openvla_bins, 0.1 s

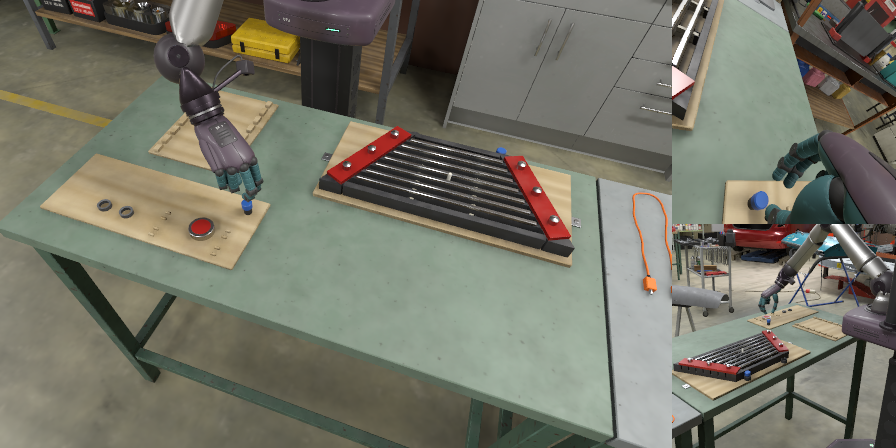R -172 -71 801, -5 63 77, 66 60 -45, 24, tips 16 27 124, 24 66 126, 6 67 126, -10 40 66, -21 39 59. Base. Camera 1525, 4 -63 -77

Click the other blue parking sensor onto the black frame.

128 132 133 128 128 128 82 127 125 129 128 130 128 128 130 128 128 128 128 128 128 128 128 128 128
